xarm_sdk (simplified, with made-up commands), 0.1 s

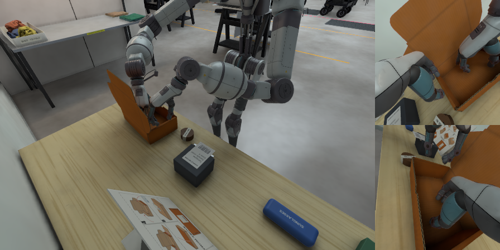R 698 -36 23, -3 3 -100, 58 81 0, 62, tips 21 17 153, 30 99 155, 6 99 154. L 702 124 113, 5 0 -100, -98 22 -5, 44, tips 21 -26 153, 29 -90 154, 6 -91 154. Base. Camera 1031 682 643, -48 -56 -67, -75 66 -2
right.set_servo_cartesian([697.9, -35.6, 22.9, 179.9, -2.4, 144.5])
right.set_gripper_position(442)
right.move_thumb(21.3, 17.0, 153.4)
right.move_index(29.9, 99.3, 154.5)
right.move_middle(5.8, 99.4, 153.8)
left.set_servo_cartesian([702.3, 124.3, 112.6, -177.3, 0.3, -102.5])
left.set_gripper_position(316)
left.move_thumb(21.3, -25.8, 153.3)
left.move_index(29.5, -90.4, 154.2)
left.move_middle(5.7, -90.6, 154.4)
base.move(0.0, 0.0, 0.0)

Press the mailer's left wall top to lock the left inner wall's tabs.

right.set_servo_cartesian([697.0, -36.6, 11.6, 180.2, -2.8, 144.5])
right.set_gripper_position(450)
right.move_thumb(21.3, 19.1, 152.4)
right.move_index(29.9, 99.4, 154.5)
right.move_middle(5.7, 104.9, 155.6)
left.set_servo_cartesian([708.6, 123.8, 111.6, -177.5, 1.8, -93.5])
left.set_gripper_position(318)
left.move_thumb(21.4, -25.5, 153.4)
left.move_middle(5.7, -90.7, 154.3)
base.move(-0.1, -0.1, 0.0)
